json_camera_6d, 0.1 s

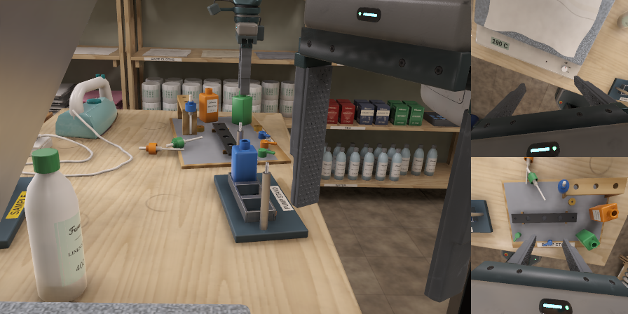R 22 -186 1207, -3 94 35, -4 -35 94, 70. L 96 52 339, -3 93 36, -51 -33 80, 128. Base. Camera 1278, 3 -93 -36
{"right": {"position": [0.022, -0.186, 1.207], "rotation": [-0.999, -0.016, -0.051, -0.042, -0.352, 0.935], "gripper": 0.070}, "left": {"position": [0.096, 0.052, 0.339], "rotation": [-0.862, 0.160, -0.481, -0.506, -0.328, 0.798], "gripper": 0.128}, "base": [0.000, 0.000, 0.000]}

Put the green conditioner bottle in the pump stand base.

{"right": {"position": [0.023, -0.211, 1.276], "rotation": [-0.942, -0.145, 0.304, 0.336, -0.332, 0.881], "gripper": 0.070}, "left": {"position": [0.096, 0.052, 0.339], "rotation": [-0.862, 0.161, -0.481, -0.506, -0.327, 0.798], "gripper": 0.128}, "base": [0.000, 0.000, 0.000]}
